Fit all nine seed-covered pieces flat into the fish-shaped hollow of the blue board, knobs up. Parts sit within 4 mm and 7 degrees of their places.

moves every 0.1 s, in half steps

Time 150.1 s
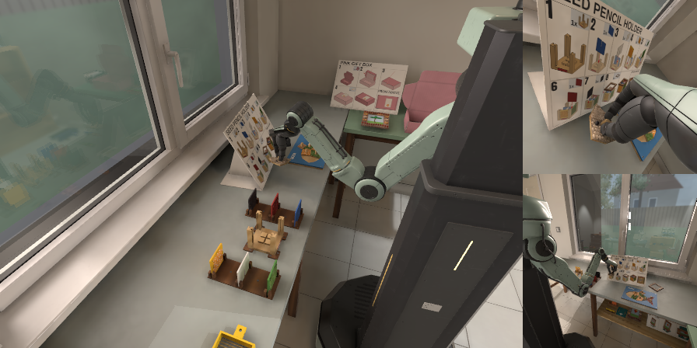C536 R518659502500600500471500596000t519543649i522571651m508553583r487549574e593655445

R585520585502512499500
R585522585502510499500
R583526585500510500500
R578532585500512500500
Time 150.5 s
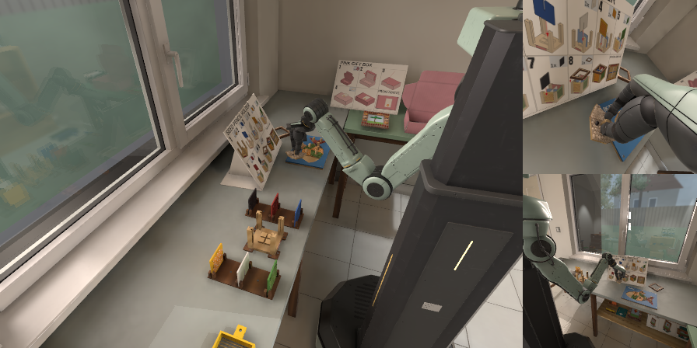C536 R537664521499600499479501598000t519543649i522571651m508553583r487549574e603658450

R576536584502514499500
R568538579502512499500
R557540571502510499500
R539546551502508499500
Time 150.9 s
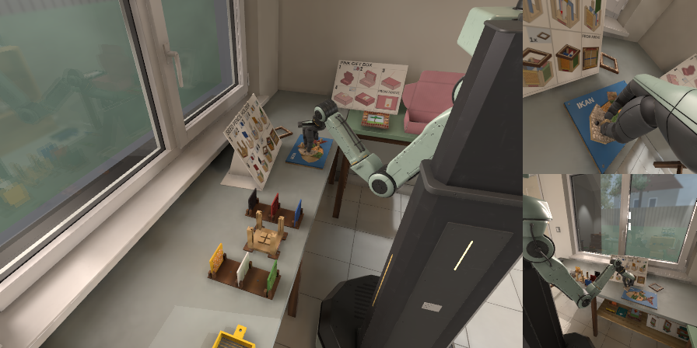C536 R552672538500600499488501599000t519543649i522571651m508553583r487549574e610659454

R523548530502506499500
R510536515
R502524504
R499512498
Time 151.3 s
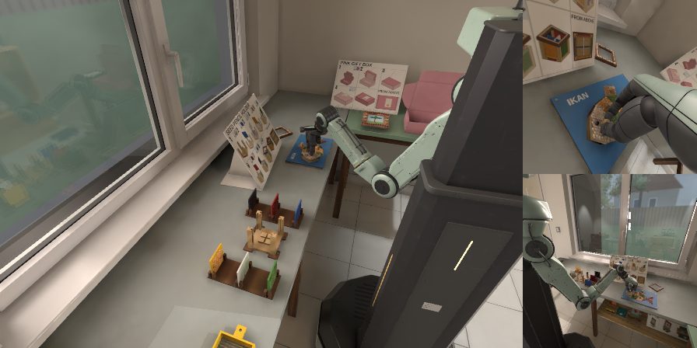C536 R556681543500600499490501600000t519543649i522571651m508553583r487549574e612660453

hold
hold
hold
hold
R498506501500506500500
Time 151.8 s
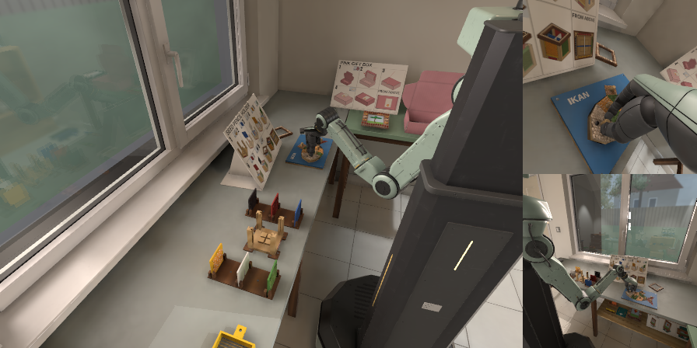C536 R556681543500600500490500600000t519543649i522571651m508553583r487549574e613660453

R496510502500508500500
R497510504
R500508504500502500500
hold
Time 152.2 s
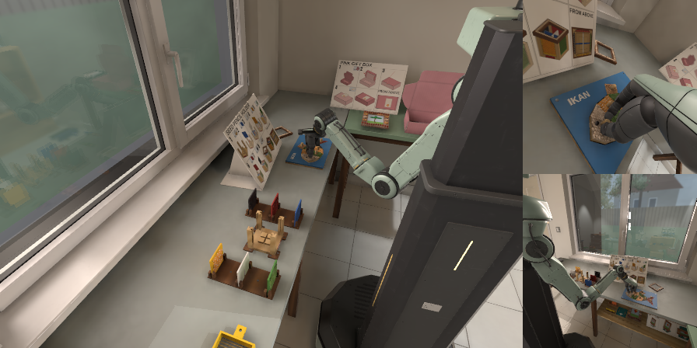C536 R555683543500600499494501600000t519543649i522571651m508553583r487549574e612660453

R503504501
hold
R500506500
R499506498
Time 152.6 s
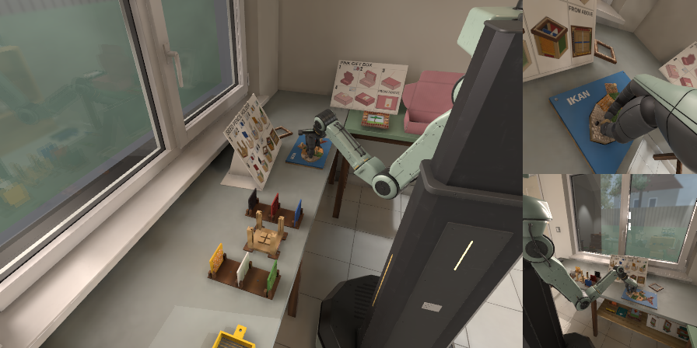C536 R555684543500600500494500600000t519543649i522571651m508553583r487549574e612660452

R499506498
hold
hold
R500502500
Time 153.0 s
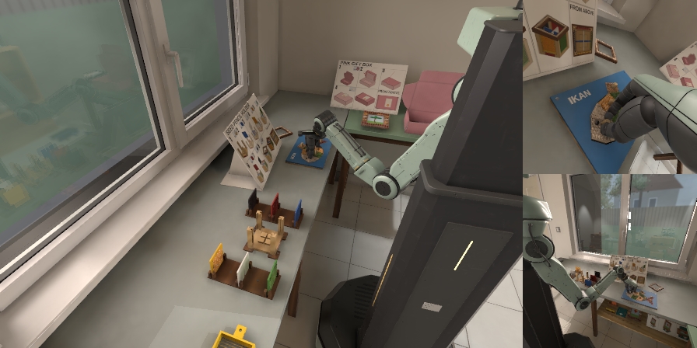C536 R555685543500600500494500600000t519543649i522570651m508553583r487549574e613660452

hold
Rt501504499i500496499r500500499
Rt500501500i500499500r500500499
Rt500499500i500501500r500500501
Rr500500501
Rt500499500i500501500
Rt500499500i500501500
Rt500497500i499503500
Rt500494499i499506499m500500502r500500501
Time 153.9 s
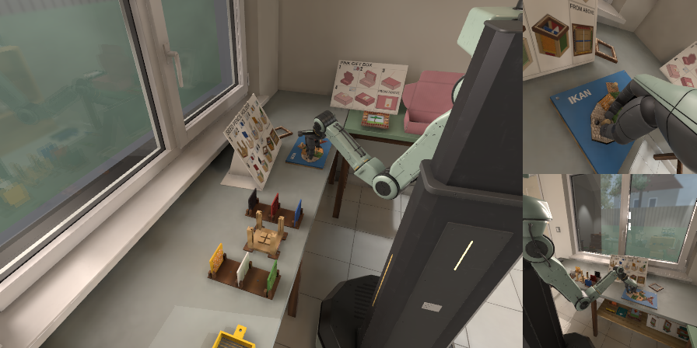C536 R555685543500600500494500600004t519539649i521573651m508553583r487549574e613660452

Rt500494499m500499504r500499503
Rr500499504
Rt501498500m499500503r500499504
Rm499500503
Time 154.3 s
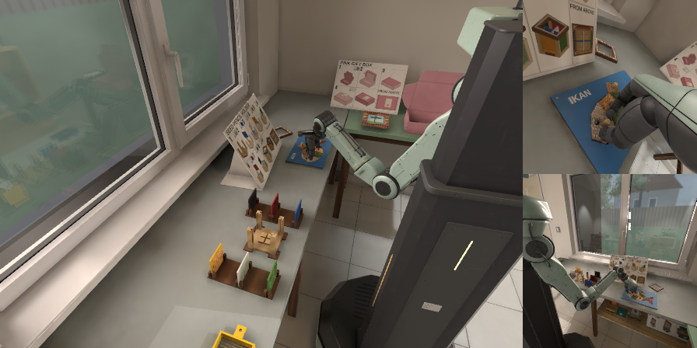C536 R555685543500600500494500600011t519534648i521578650m508552587r487548579e613660452

R500498500
R500488500m500500502
R502476499
R506454499
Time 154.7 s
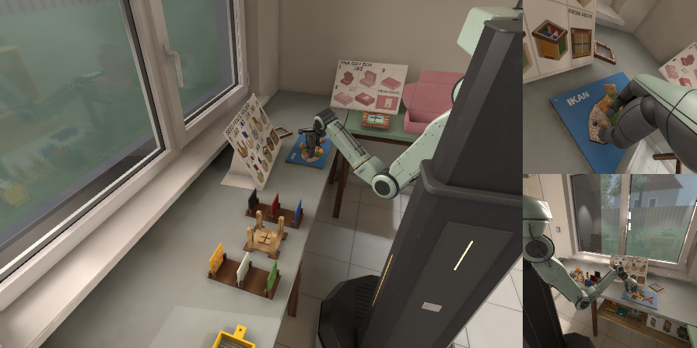C536 R556682543500600500494500600012t520534649i521578650m508552589r487548579e612660453

R516432500
R537414500
R557406496500500500500
R569408497
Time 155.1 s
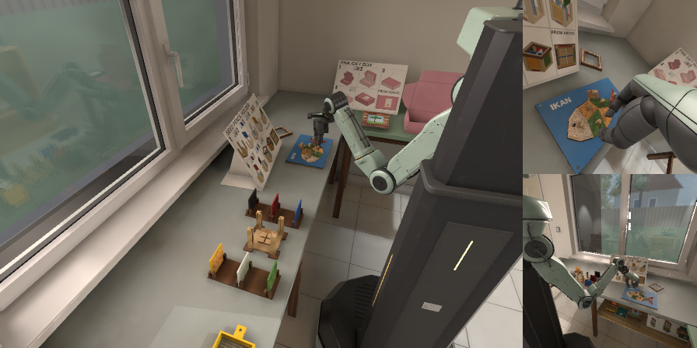C536 R565662543499600501494499600012t520534649i521578650m508552589r487548579e612658457

R571418496
R564440497
R554464498
R533490498
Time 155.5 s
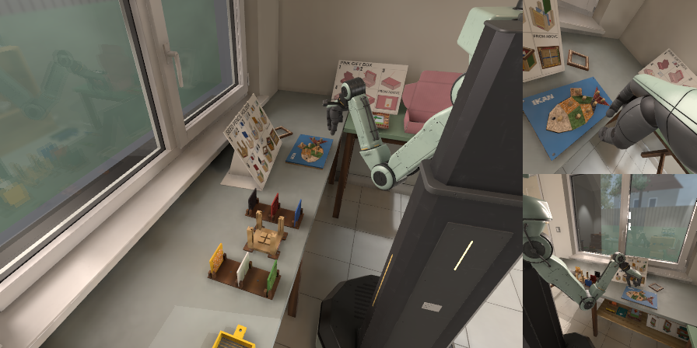C536 R578651542499600501494499600012t520534649i521578650m508552589r487548579e614657461

R515508499
R504510500
hold
hold
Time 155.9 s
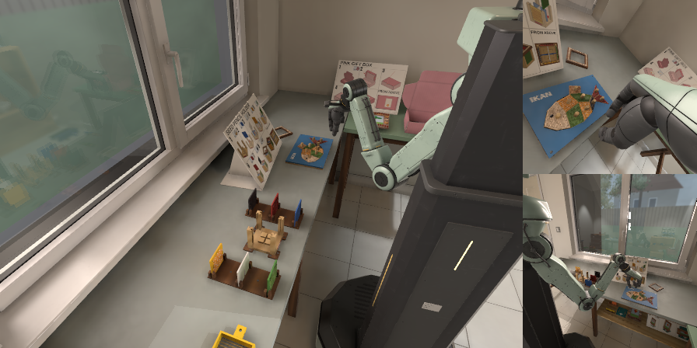C536 R579653542500600500494500600012t520534649i521578650m508552589r487548579e615658461

hold
hold
hold
hold
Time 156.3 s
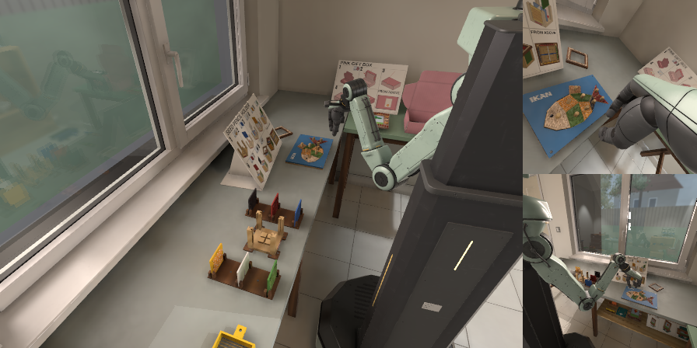C536 R579653542500600500494500600012t520534649i521578650m508552589r487548579e615657461

hold
hold
hold
hold
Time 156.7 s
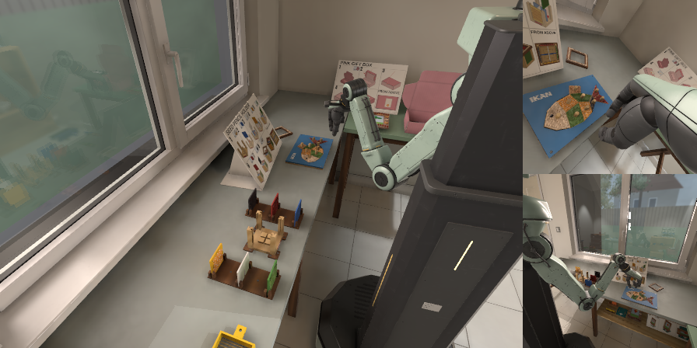C536 R579653542500600500494500600012t520534649i521578650m508552589r487548579e615657461

done
